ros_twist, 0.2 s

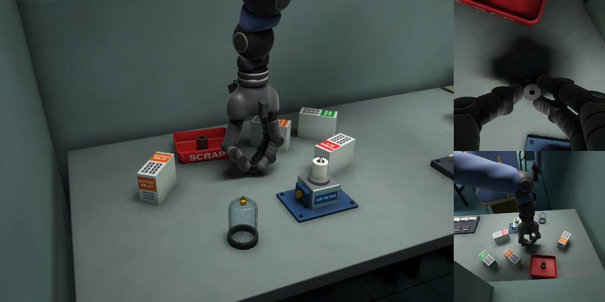R 659 80 36, 0 -1 -100, -19 -98 1, 13, tips 0 -18 176, 15 19 178, -15 16 178. Camera 85 581 482, 70 -53 -48, -61 -79 -1

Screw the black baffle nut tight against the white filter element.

twist: {linear: {x: 0.000, y: 0.000, z: 0.117}, angular: {x: 0.00, y: 0.01, z: 0.08}}
gripper: {position: 0.000}
thumb: {thumb_x: 0.000, thumb_y: 0.000, thumb_z: 0.000}
index: {index_x: 0.000, index_y: 0.000, index_z: 0.000}
middle: {middle_x: 0.000, middle_y: 0.000, middle_z: 0.000}
